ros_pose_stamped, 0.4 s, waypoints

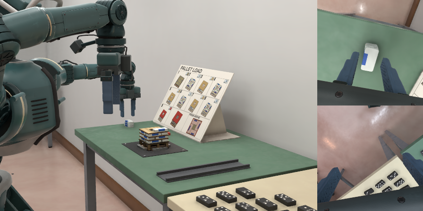R 353 -221 272, 0 0 -100, 0 100 0, 110. L 279 720 57, 0 0 -100, 88 48 0, 40. Base. Camera 508 -1239 456, -4 98 -18, 100 5 0
right_pose: {position: {x: 0.3532, y: -0.2206, z: 0.2723}, orientation: {x: 0.000, y: 1.000, z: 0.000, w: 0.000}}
right_gripper: {position: 0.1100}
left_pose: {position: {x: 0.2788, y: 0.7203, z: 0.0566}, orientation: {x: 0.512, y: 0.859, z: 0.000, w: 0.000}}
left_gripper: {position: 0.0396}
base: {forward: 0.0000, left: 0.0000, turn_left: 0.000}

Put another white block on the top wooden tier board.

right_pose: {position: {x: 0.3532, y: -0.2208, z: 0.2722}, orientation: {x: 0.000, y: 1.000, z: 0.000, w: 0.000}}
left_pose: {position: {x: 0.2797, y: 0.7231, z: 0.0559}, orientation: {x: 0.505, y: 0.863, z: 0.000, w: 0.000}}
base: {forward: 0.0002, left: -0.0001, turn_left: 0.000}
